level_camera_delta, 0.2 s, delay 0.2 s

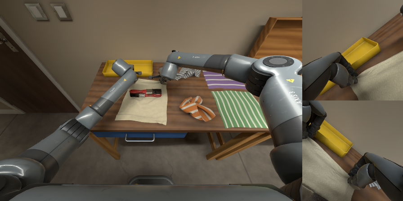R 68 526 579, 0 99 16, -1 -16 99, 0, tips 16 36 124, 24 48 124, 6 48 125, -13 48 121. L -129 524 609, 1 99 16, 0 16 -99, 0, tips 15 -35 124, 24 -47 124, 6 -48 125, -13 -48 121. Base. Head 0 52. Camera 1416, 0 79 61, 100 0 0

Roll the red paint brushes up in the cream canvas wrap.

R500480484511500500501t505533485i499484492m500490495r499500500 L500472478511500500500t505468485i499516492m500508495r499500500 B500500500 E501500
